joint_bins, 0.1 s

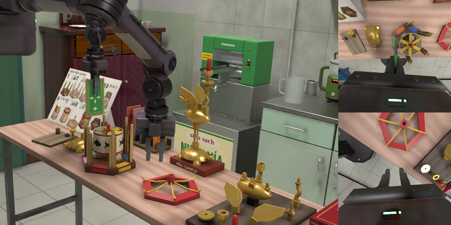R joints 90 49 -123 95 -57 -3 66, 460 -281 931, 0 1 -100, 93 -37 0, 26. L joints 101 45 -116 128 -71 -6 11, 346 159 1034, 0 0 -100, 36 -93 0, 4. Torso joints 882. Base. Camera 129 -1418 1392, 30 92 -26, 95 -30 4

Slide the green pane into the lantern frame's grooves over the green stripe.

128 128 128 128 128 128 128 61 125 128 127 127 129 125 132 1 128 128 128 128
